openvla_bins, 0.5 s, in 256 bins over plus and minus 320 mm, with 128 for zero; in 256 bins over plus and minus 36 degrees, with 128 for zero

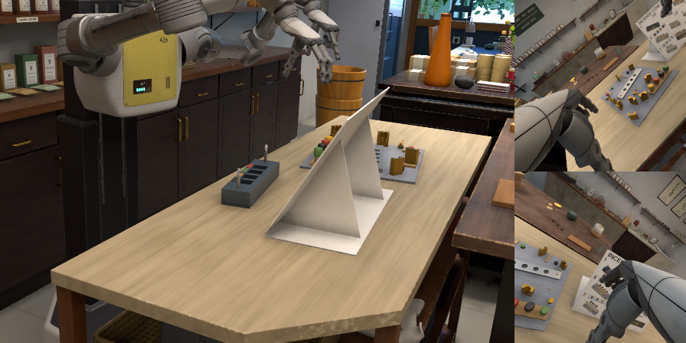R 129 -251 1528, -5 95 31, 81 22 -54, 104, tips 9 -10 133, 25 112 135, 7 113 135, -11 113 131. L 221 -398 1996, -5 95 31, -79 -23 56, 73, tips 9 10 133, 17 -112 134, 6 -47 81, -11 -43 71. Base. Camera 1337, 4 -95 -31

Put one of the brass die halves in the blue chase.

128 128 128 128 128 128 255 128 128 128 128 128 128 128 128 128 128 128 128 143 148 109 119 177 154 181 128 128 128 128 128 128 128 128 128 128 128 128 128 128 128
